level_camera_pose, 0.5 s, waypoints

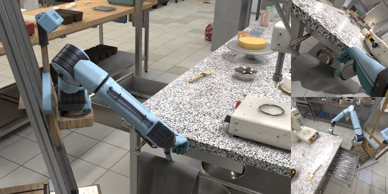R 120 788 1181, 10 98 18, 49 -21 85, 34, tips 15 23 124, 21 72 126, 4 72 125, -12 73 122, -28 75 109. Camera 889, 1 42 91, 100 -2 0
R530697545510598518549479585034t500500500i500500500m500500500r500500500l500500500

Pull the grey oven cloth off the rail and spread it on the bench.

R530697545510598518549479585039t501496501i500499500r500499500
